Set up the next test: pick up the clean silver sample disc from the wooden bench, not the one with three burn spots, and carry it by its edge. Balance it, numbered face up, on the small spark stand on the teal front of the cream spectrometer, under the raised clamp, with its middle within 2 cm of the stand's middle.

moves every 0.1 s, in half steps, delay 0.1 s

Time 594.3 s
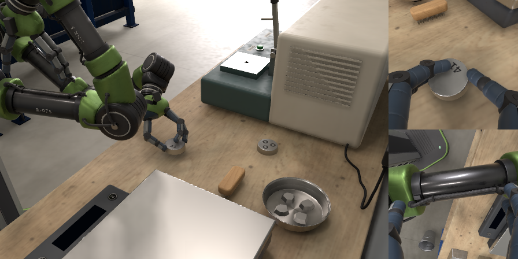C535 R406588441497600500598503480126t500425646i512574647m488574647e454613433 L482647449546555430413515454034t500526644i512488642m488462647e405661526

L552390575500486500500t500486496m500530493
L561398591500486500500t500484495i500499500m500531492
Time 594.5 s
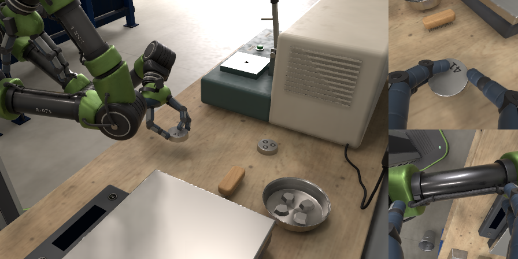C535 R406588441497600500598503480126t500425646i512574647m488574647e454613433 L485638453548555431414514451035t500526644i512487642m488461647e409656526

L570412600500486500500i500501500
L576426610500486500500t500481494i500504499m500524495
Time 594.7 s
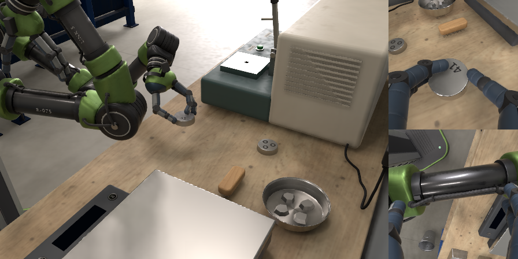C535 R406588441497600500598503480126t500425646i512574647m488574647e454613433 L490629460551555433416514448030t500524644i512486643m488467647e413651528

L580440614500484498500t500513505i500488504m500488505
L580450614500484498500m500484506
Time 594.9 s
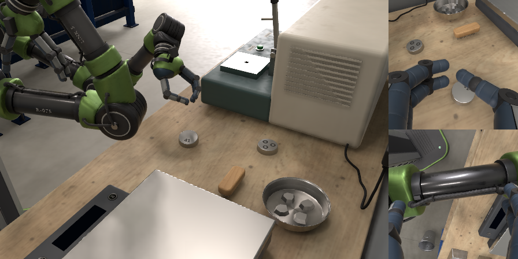C535 R406588441497600500598503480126t500425646i512574647m488574647e454613433 L496623468553555435418514445005t500510640i512487643m488490641e418646532

L557468585i500488503
L531482550
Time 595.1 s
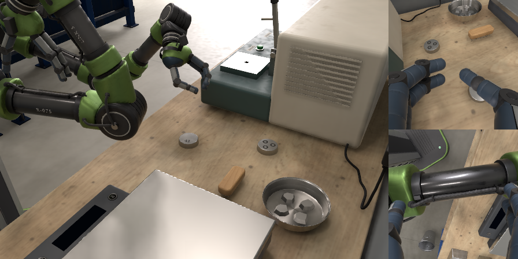C535 R406588441497600500598503480126t500425646i512574647m488574647e454613433 L503619478556555438421515441025t500521644i512479646m488479646e421641537

hold
hold
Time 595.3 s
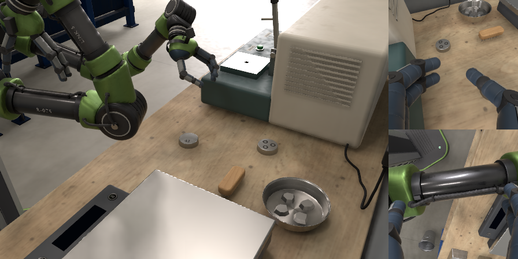C535 R406588441497600500598503480126t500425646i512574647m488574647e454613433 L507617483558554439422515439035t500527646i512474646m488475647e423639540

hold
L487502487502498502500t500506500i500495500m500494500
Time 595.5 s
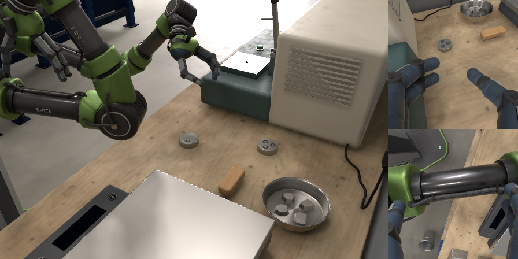C535 R406588441497600500598503480126t500425646i512574647m488574647e454613433 L507617484558555439422515439036t500527646i512474646m488474647e423639540

L476512471504496506500t500514500i500486500m500486500
L463532452508496508500t500521500i500479500m500479500
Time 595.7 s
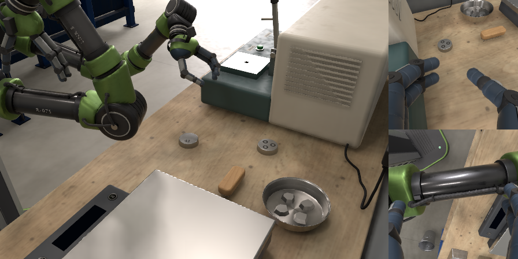C535 R406588441497600500598503480126t500425646i512574647m488574647e454613433 L507617483558555440422515439038t500528646i512473647m488473647e423639540

L455554440509494510500t500518500i500481500m500481500
L450576435509494510500
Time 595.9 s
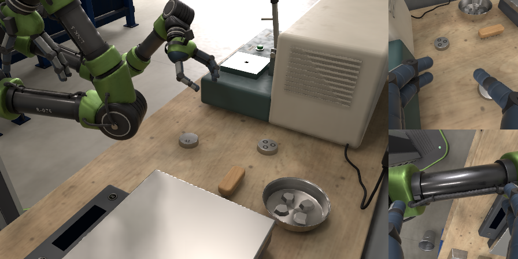C535 R406588441497600500598503480126t500425646i512574647m488574647e454613433 L505619480557557441423514438061t500540646i512462647m488462647e422640537

L450590435509494510500
L455594440508496508500
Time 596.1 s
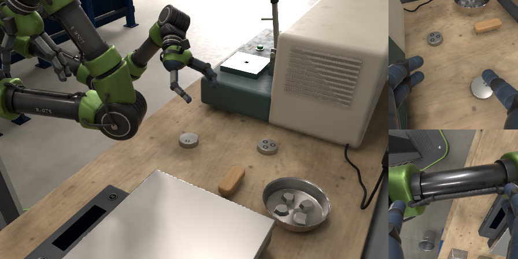C535 R406588441497600500598503480126t500425646i512574647m488574647e454613433 L501625475557560444423514437080t500549646i512452647m488452647e419644534

L461590448506496508500
L468576460506496506500
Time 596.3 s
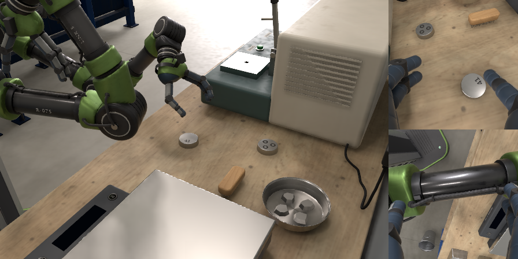C535 R406588441497600500598503480126t500425646i512574647m488574647e454613433 L497633469556563446424513436083t500551646i512450647m488450647e415649531

L474564469
L481548477504498504500
